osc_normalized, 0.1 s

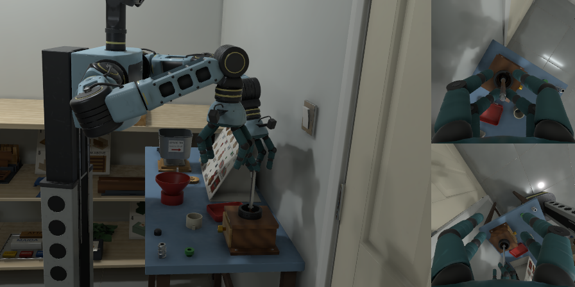R 423 -450 338, 0 0 -100, -95 31 0, 62, tips 19 -39 131, 19 39 131, -19 38 131, -19 -39 131. L 517 -196 244, 23 -25 -94, -74 -67 -1, 30, tips 19 23 131, 19 -23 131, -19 -11 130, -19 11 129. Base. Camera 445 -1471 653, -4 96 -27, 100 6 6

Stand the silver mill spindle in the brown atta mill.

[0.000, 0.000, 0.000, 0.000, 0.000, 0.000, -0.10, 0.000, 0.000, 0.000, 0.000, 0.000, 0.000, 0.000, 0.000, 0.000, 0.000, 0.000, 0.000, -0.001, -0.001, -0.020, 0.004, 0.005, 0.000, 0.46, 0.000, 0.000, 0.000, 0.000, 0.000, 0.000, 0.000, 0.000, 0.000, 0.000, 0.000, 0.000, 0.000, 0.000, 0.000]
